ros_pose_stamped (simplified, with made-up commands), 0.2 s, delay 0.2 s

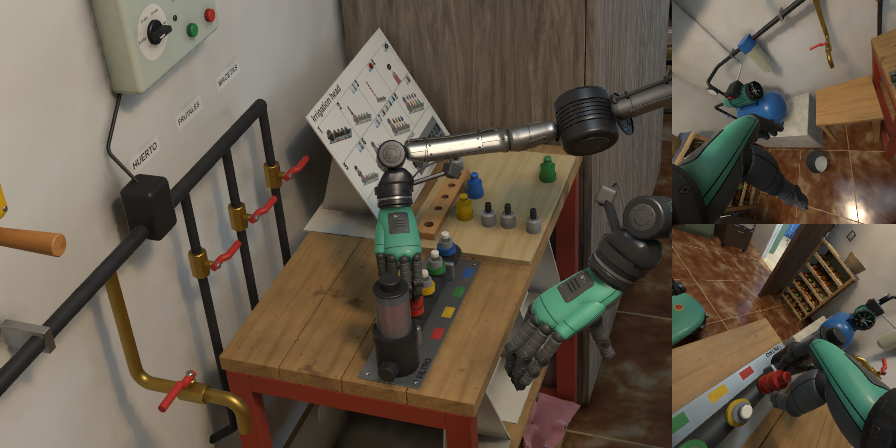R 607 -170 859, 3 1 -100, -4 100 1, 32, tips 15 23 125, 23 70 126, 6 70 125, -10 40 66, -21 39 60. L 428 304 1075, 0 0 -100, -99 -17 0, 96, tips 15 12 123, 21 -106 124, 4 -106 125, -13 -107 122, -28 -104 102. Base. Camera 594 1346 1970, 7 -84 -54, -99 -1 -11
right_pose: {position: {x: 0.6067, y: -0.1697, z: 0.8589}, orientation: {x: -0.020, y: 1.000, z: 0.004, w: 0.014}}
right_gripper: {position: 0.0319}
right_thumb: {thumb_x: 0.0148, thumb_y: 0.0233, thumb_z: 0.1245}
right_index: {index_x: 0.0233, index_y: 0.0704, index_z: 0.1258}
right_middle: {middle_x: 0.0058, middle_y: 0.0700, middle_z: 0.1254}
right_ring: {ring_x: -0.0100, ring_y: 0.0400, ring_z: 0.0661}
right_little: {little_x: -0.0215, little_y: 0.0390, little_z: 0.0597}
left_pose: {position: {x: 0.4276, y: 0.3045, z: 1.0749}, orientation: {x: 0.763, y: -0.646, z: -0.003, w: 0.000}}
left_gripper: {position: 0.0960}
left_thumb: {thumb_x: 0.0151, thumb_y: 0.0120, thumb_z: 0.1231}
left_index: {index_x: 0.0211, index_y: -0.1057, index_z: 0.1242}
left_middle: {middle_x: 0.0040, middle_y: -0.1062, middle_z: 0.1253}
left_ring: {ring_x: -0.0125, ring_y: -0.1069, ring_z: 0.1215}
left_little: {little_x: -0.0281, little_y: -0.1044, little_z: 0.1022}
base: {forward: 0.0000, left: 0.0000, turn_left: 0.000}

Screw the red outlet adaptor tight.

right_pose: {position: {x: 0.6063, y: -0.1688, z: 0.8591}, orientation: {x: 0.011, y: 1.000, z: 0.003, w: 0.014}}
right_gripper: {position: 0.0200}
right_thumb: {thumb_x: 0.0148, thumb_y: 0.0293, thumb_z: 0.1245}
right_index: {index_x: 0.0233, index_y: 0.0634, index_z: 0.1258}
right_middle: {middle_x: 0.0058, middle_y: 0.0650, middle_z: 0.1254}
right_ring: {ring_x: -0.0101, ring_y: 0.0400, ring_z: 0.0663}
right_little: {little_x: -0.0207, little_y: 0.0388, little_z: 0.0593}
left_pose: {position: {x: 0.4276, y: 0.3049, z: 1.0750}, orientation: {x: 0.763, y: -0.646, z: -0.003, w: 0.000}}
